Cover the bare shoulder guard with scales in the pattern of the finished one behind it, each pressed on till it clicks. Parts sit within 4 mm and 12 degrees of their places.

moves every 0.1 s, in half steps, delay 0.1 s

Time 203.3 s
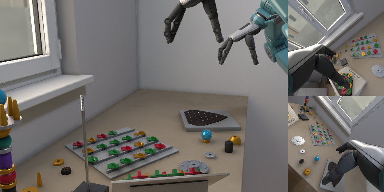C515 R582537513500600500402500521096t515488623i521606624m504606625e637531558 L529510430500600500598500479096t515512623i521394624m504394625e569505369

hold
B502497503
B508489510
B517478519
B525468527
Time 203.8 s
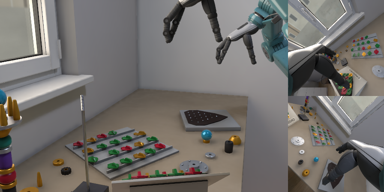C515 R579537514500600500402500519096t515488623i521606624m504606625e635531560 L527510431500600500598500481096t515512623i521394624m504394625e568505369

B532460534
B536455539
B538453542
B538453542
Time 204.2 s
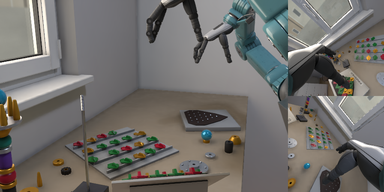C515 R559537524500600500400500509096t515488623i521606624m504606625e612531574 L516510436500600500600500491096t515512623i521394624m504394625e564505378

B536456540
B532461535
B526468528
B518476521
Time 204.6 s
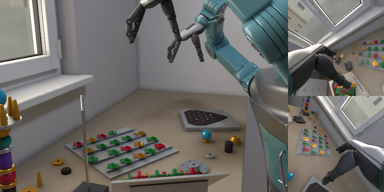C515 R538537531500600500400500498096t515488623i521606624m504606625e582531588 L505511439500600500600500502096t515512623i521394624m504394625e559505388

B510487512
hold
hold
hold
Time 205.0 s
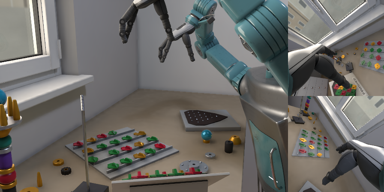C515 R530537533500600500400500494096t515488623i521606624m504606625e571531592 L501510440500600500600500506096t515512623i521394624m504394625e556505391

hold
hold
hold
hold
Ri499500500m500495500
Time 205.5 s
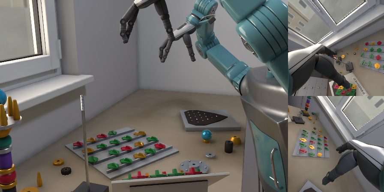C515 R531537533500600500400500494096t515488623i521606624m504606625e571531592 L501510440500600500600500506096t515512623i521394624m504394625e556505391

Ri497500500m500471496
Ri495500500m501447477
Ri495500500m502447460
Rm502469455
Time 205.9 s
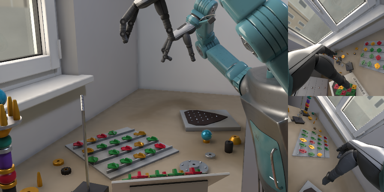C515 R531537533500600500400500494081t515488623i517605624m505563612e571531592 L501510440500600500600500506096t515512623i521394624m504394625e556505391

Rm501489471
Rm500499489
Rm500499497
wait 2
Rm500500499
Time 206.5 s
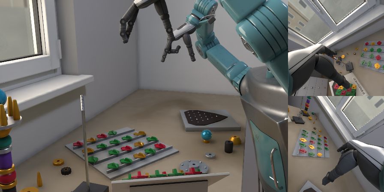C515 R531537533500600500400500494072t515488623i515605624m506543575e571531592 L501510440500600500600500506096t515512623i521394624m504394625e556505391

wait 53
R486518497500492500500t500505502i500489502
R472540494498482501500t500511501i500484500e491534510
R458560492496474501500t500511501i500484496e491550514
R450570492497470503500t500511500i500488490e498552516
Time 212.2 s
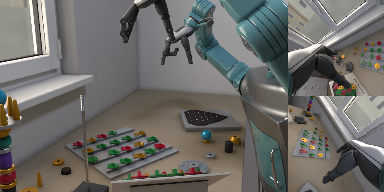C515 R528541533500600500401500488062t515493624i515595625m506544574e570534593 L501510440500600500600500506096t515512623i521394624m504394625e556505391

R444576489497466503500t500510495i501489484e505550518
R442580488497464503500t500511488i501490487e508542514
R440582489497464503500t500512483i501490492
R440584489495464504500t500510486i501490498
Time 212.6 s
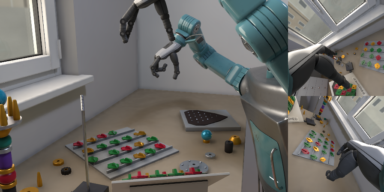C515 R517556530499600497406498465038t516508620i516578609m506544574e571544596 L501510440500600500600500506096t515512623i521394624m504394625e556505391

R440584489495464504500t501511492i501489500
R440584489495464504500t501510497i500495500
R440584489497464503500t502511499i501496500
R440582489497464503500t500505501i500499500
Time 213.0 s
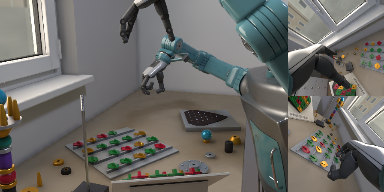C515 R504574528498600494419495442019t516521606i517566608m506544574e569551597 L501510440500600500600500506096t515512623i521394624m504394625e556505391

R444574489497468503500t500502499i502492497m500500499
R451564491497472503500t500497500i500499500m501500500
R463550493497478503500t501502500m500500501
R474538495499484503500t500503499i499499500m500500501
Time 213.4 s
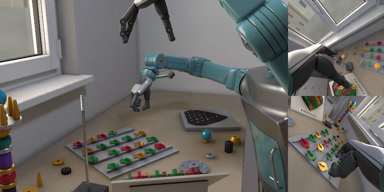C515 R494588526498600492433493426011t517527606i518562606m506544574e562556594 L501510440500600500600500506096t515512623i521394624m504394625e556505391

R486520497499490503500t501513495i502488494m500500498
Rt500501500i500501500m500500499e497494499
R500500500500500500500t500499502m500500501
Rm500500501
